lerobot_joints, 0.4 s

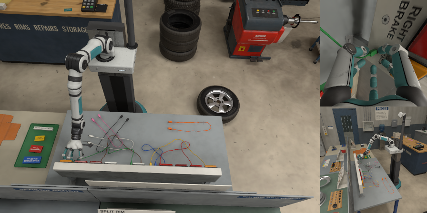R joints 11 61 94 -7 -31 40, 794 -126 1007, 82 -10 -56, 38 -64 67, 46, tips 0 -31 146, 29 -10 147, 17 25 146, -18 25 147, -30 -9 147. Torso joints 895. Base. Camera 1230 410 2393, -55 1 -84, -4 100 4
{"j1.pos": 11.0, "j2.pos": 61.0, "j3.pos": 93.9, "j4.pos": -6.8, "j5.pos": -31.2, "j6.pos": 39.6, "grip.pos": 29, "thumb_x.pos": 0.0, "thumb_y.pos": -31.3, "thumb_z.pos": 146.5, "index_x.pos": 29.4, "index_y.pos": -9.8, "index_z.pos": 146.8, "middle_x.pos": 16.7, "middle_y.pos": 25.3, "middle_z.pos": 146.4, "ring_x.pos": -18.4, "ring_y.pos": 24.7, "ring_z.pos": 146.6, "little_x.pos": -30.0, "little_y.pos": -9.3, "little_z.pos": 146.7, "t1.pos": 894.7, "forward.pos": 0.0, "left.pos": 0.0, "turn_left.pos": 0.0}

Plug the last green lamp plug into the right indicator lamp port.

{"j1.pos": 15.6, "j2.pos": 54.9, "j3.pos": 103.5, "j4.pos": -30.0, "j5.pos": -35.8, "j6.pos": 49.0, "grip.pos": 37, "thumb_x.pos": 0.0, "thumb_y.pos": -33.1, "thumb_z.pos": 146.6, "index_x.pos": 31.1, "index_y.pos": -10.2, "index_z.pos": 147.0, "middle_x.pos": 24.7, "middle_y.pos": 33.3, "middle_z.pos": 147.8, "ring_x.pos": -19.8, "ring_y.pos": 26.9, "ring_z.pos": 146.3, "little_x.pos": -31.4, "little_y.pos": -9.9, "little_z.pos": 147.0, "t1.pos": 894.8, "forward.pos": 0.2, "left.pos": 0.0, "turn_left.pos": 0.0}
